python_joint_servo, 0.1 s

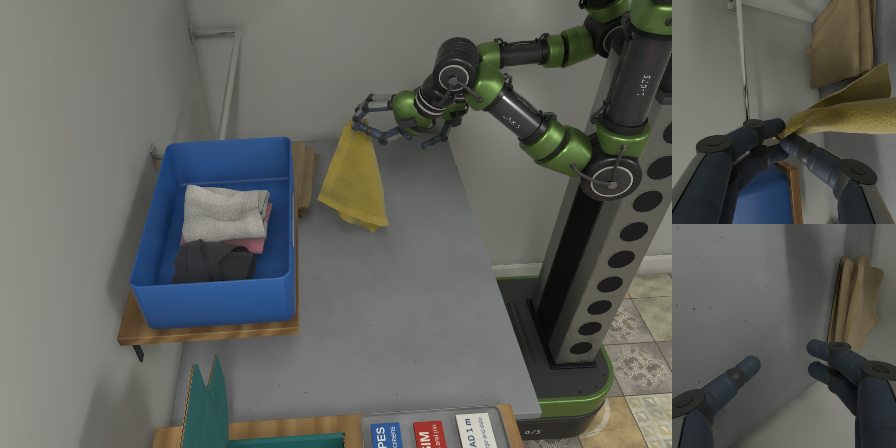R joints 0 -35 121 0 -84 -6, 332 -212 123, 67 7 -74, 74 7 67, 43, tips 0 -31 146, 12 29 147, -12 30 147. L joints -13 -8 136 5 -102 -10, 509 84 372, 83 -39 -40, -37 17 -91, 0, tips 0 5 141, 12 -7 145, -12 -1 143. Torso joints 722. Base. Camera 574 1041 1001, -1 -73 -68, -100 4 -3
right.servo_j([0.007, -0.610, 2.118, 0.005, -1.472, -0.105])
right.gripper.move(0.043)
right.move_thumb(0.000, -0.031, 0.146)
right.move_index(0.012, 0.029, 0.147)
right.move_middle(-0.012, 0.030, 0.147)
left.servo_j([-0.226, -0.148, 2.377, 0.094, -1.780, -0.172])
left.gripper.move(0.000)
left.move_thumb(0.000, 0.005, 0.141)
left.move_index(0.012, -0.007, 0.145)
left.move_middle(-0.012, -0.001, 0.143)
torso.move(0.722)
base.move(0.000, 0.000, 0.000)

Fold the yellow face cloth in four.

right.move_index(0.012, 0.030, 0.147)
left.move_thumb(0.000, -0.008, 0.134)
left.move_index(0.012, 0.008, 0.138)
left.move_middle(-0.012, 0.007, 0.138)
